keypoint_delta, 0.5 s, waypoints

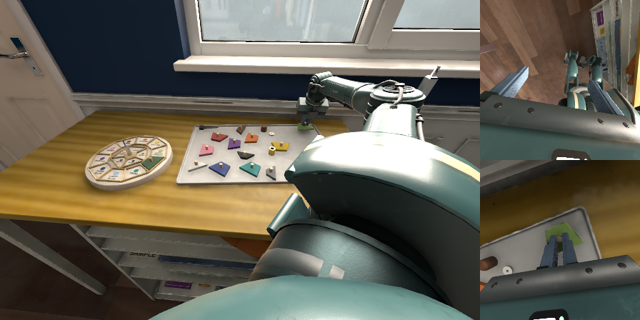R 289 397 731, 5 93 38, 99 0 -13, 10. L -386 23 -179, 0 100 0, 61 0 79, 110. Base. Head -52 40. Camera 446, 0 64 77, 100 0 0

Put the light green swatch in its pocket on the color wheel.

R425449450487501493467501505 L500500500 B500500500
